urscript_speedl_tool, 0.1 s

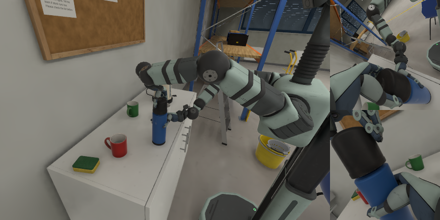R -11 461 679, -64 25 -72, -75 0 66, 69, tips 13 -3 105, 18 81 106, 3 76 106, -10 78 103. L -5 343 684, 1 100 0, -58 0 -81, 72, tips 13 1 104, 18 -86 105, 3 -80 105, -11 -78 102. Camera 589, 3 49 87, 100 -5 0

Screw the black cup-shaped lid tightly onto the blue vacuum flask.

speedl(in_tool([0.000, 0.000, 0.000, 0.00, 0.00, 0.00]), a=5) # right
rq_move(85) # right
set_thumb([-0.014, 0.000, 0.000]) # right
set_index([-0.006, 0.010, 0.000]) # right
set_middle([0.012, -0.001, 0.001]) # right
set_ring([0.000, 0.000, 0.000]) # right
speedl(in_tool([-0.002, 0.004, -0.023, 0.00, 0.00, 0.00]), a=5) # left
rq_move(35) # left
set_thumb([0.000, 0.000, 0.000]) # left
set_index([0.000, 0.000, 0.000]) # left
set_middle([0.000, 0.000, 0.000]) # left
set_ring([0.000, -0.010, 0.000]) # left
